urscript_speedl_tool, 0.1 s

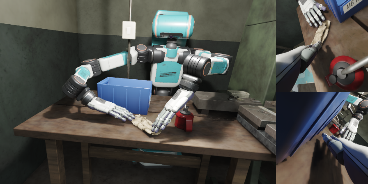R -97 344 632, 24 97 -1, 97 -24 -6, 26, tips 56 104 75, 27 140 92, 4 151 96, -17 141 93, -39 120 81. L 171 283 539, 35 93 -7, 93 -34 12, 26, tips 55 -104 74, 26 -141 91, 4 -150 97, -18 -141 93, -40 -121 81. Camera 1036, 2 29 96, 100 -5 0

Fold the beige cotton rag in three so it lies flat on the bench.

speedl(in_tool([-0.002, -0.008, 0.032, 0.00, 0.00, 0.00]), a=5) # right
rq_move(183) # right
set_thumb([0.000, 0.000, 0.000]) # right
set_index([0.000, 0.000, 0.000]) # right
set_middle([0.000, 0.000, 0.000]) # right
set_ring([0.000, 0.000, 0.000]) # right
set_little([0.000, 0.000, 0.000]) # right
speedl(in_tool([-0.003, -0.010, 0.029, 0.00, 0.00, 0.00]), a=5) # left
rq_move(184) # left
set_thumb([0.000, 0.000, 0.000]) # left
set_index([0.000, 0.000, 0.000]) # left
set_middle([0.000, 0.000, 0.000]) # left
set_ring([0.000, 0.000, 0.000]) # left
set_little([0.000, 0.000, 0.000]) # left
